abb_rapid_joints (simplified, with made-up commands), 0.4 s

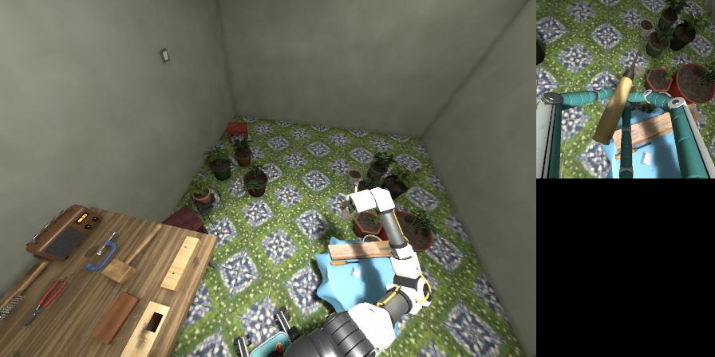R joints -9 65 51 108 -135 100 -34, 459 -690 884, 33 -47 -82, -91 -39 -14, 16, tips 0 -28 198, 9 4 200, -5 4 199. Torso joints 216. Base. Head -28 50. Camera 197 -49 1732, 57 -29 -77, -47 -88 -1
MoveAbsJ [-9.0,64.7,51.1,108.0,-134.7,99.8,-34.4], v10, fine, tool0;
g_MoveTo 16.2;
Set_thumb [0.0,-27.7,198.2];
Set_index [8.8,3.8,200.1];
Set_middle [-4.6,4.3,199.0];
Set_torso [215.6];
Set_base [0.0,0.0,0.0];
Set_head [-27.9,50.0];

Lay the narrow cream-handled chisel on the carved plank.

MoveAbsJ [-9.0,64.7,51.0,107.7,-134.8,99.6,-34.5], v300, fine, tool0;
g_MoveTo 1.5;
Set_thumb [0.0,-18.0,196.0];
Set_index [2.6,-5.6,196.9];
Set_middle [0.5,-2.4,196.2];
Set_base [70.4,23.2,-12.8];
